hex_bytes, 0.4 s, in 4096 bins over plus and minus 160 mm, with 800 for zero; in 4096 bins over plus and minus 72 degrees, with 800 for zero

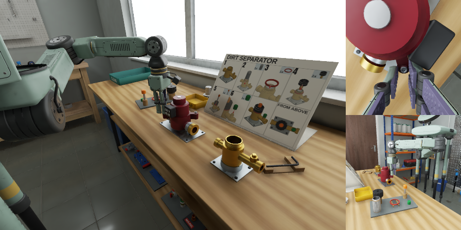R -62 295 654, 0 100 0, -41 0 -91, 15. Base. Camera 390, -3 45 89, 100 7 0

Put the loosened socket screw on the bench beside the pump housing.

8137CE7FE7FE805C9EDFE800800800
